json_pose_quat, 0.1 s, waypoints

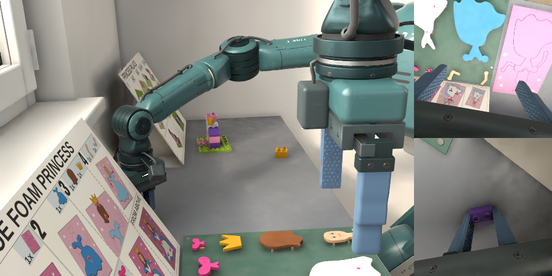R 573 -42 17, 0 0 -100, 65 76 0, 31. L 287 383 269, 0 0 -100, 0 100 0, 110. Base. Camera 396 748 461, 4 -95 -32, -100 -3 -4
{"right": {"position": [0.573, -0.042, 0.017], "rotation": [0.001, 0.346, 0.938, 0.002], "gripper": 0.031}, "left": {"position": [0.287, 0.383, 0.269], "rotation": [0.000, 0.000, 1.000, 0.000], "gripper": 0.110}, "base": [0.000, 0.000, 0.000]}

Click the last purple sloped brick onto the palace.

{"right": {"position": [0.569, -0.057, 0.042], "rotation": [0.003, 0.349, 0.937, -0.002], "gripper": 0.000}, "left": {"position": [0.287, 0.384, 0.269]}}
